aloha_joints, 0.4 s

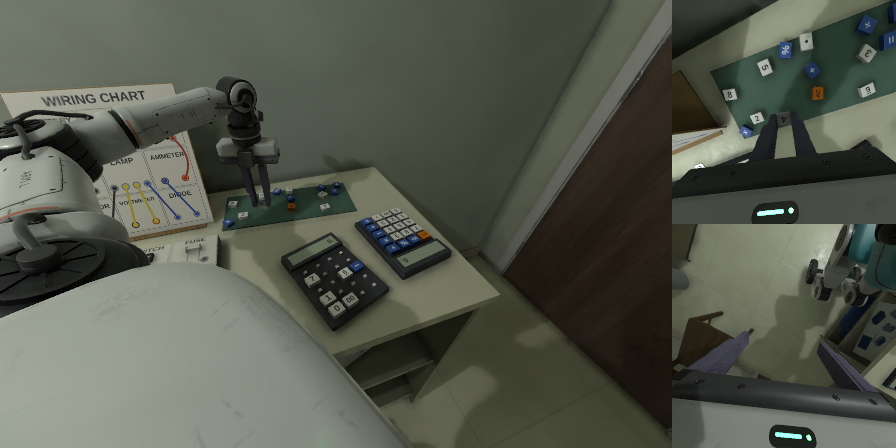R joints 12 128 16 99 -46 108 -162, 300 -410 324, 0 0 -100, 0 100 0, 128. L joints 76 96 -71 89 -89 95 46, 335 605 57, 0 1 -100, 79 -62 0, 24. Torso joints 255. Base. Head 49 40. Camera 126 64 434, 51 57 -64, 75 -66 0
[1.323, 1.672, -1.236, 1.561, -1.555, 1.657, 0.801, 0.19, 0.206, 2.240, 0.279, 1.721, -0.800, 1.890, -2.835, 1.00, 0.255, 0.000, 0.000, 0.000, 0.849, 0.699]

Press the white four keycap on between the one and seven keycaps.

[1.421, 1.705, -1.294, 1.793, -1.521, 1.693, 0.474, 0.00, 0.208, 2.237, 0.277, 1.726, -0.802, 1.887, -2.833, 1.00, 0.257, 0.000, 0.000, 0.000, 0.849, 0.699]
